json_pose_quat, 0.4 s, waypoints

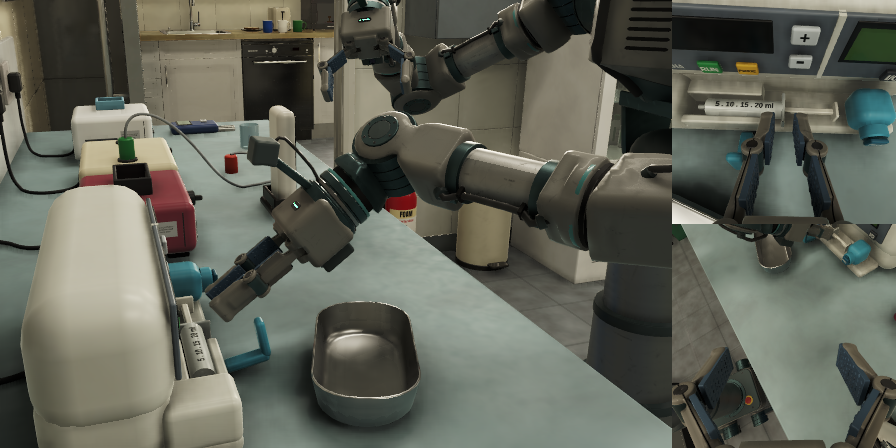R 429 -70 1095, 18 71 -68, 92 -36 -13, 96. L 634 219 941, 79 10 -60, 13 -99 0, 18. Base. Camera 640 830 1225, -18 -93 -33, -98 18 0
{"right": {"position": [0.429, -0.070, 1.095], "rotation": [0.274, -0.770, -0.494, -0.295], "gripper": 0.096}, "left": {"position": [0.634, 0.219, 0.941], "rotation": [0.028, -0.893, -0.061, -0.445], "gripper": 0.018}, "base": [0.000, 0.000, 0.000]}

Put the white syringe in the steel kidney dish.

{"right": {"position": [0.429, -0.070, 1.096]}, "left": {"position": [0.648, 0.221, 0.927], "rotation": [0.027, -0.893, -0.061, -0.445]}}
